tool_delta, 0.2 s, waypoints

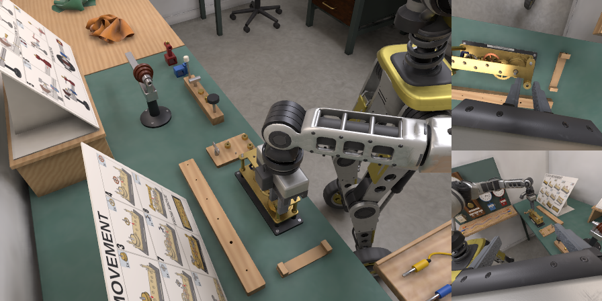R 61 341 943, 9 35 -93, -99 -1 -10, 110. L 70 593 406, 1 100 0, 38 0 -93, 24. Base. Camera 1536, -4 73 68, 100 6 0

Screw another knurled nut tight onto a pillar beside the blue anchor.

L500501492500500500500 B500500500
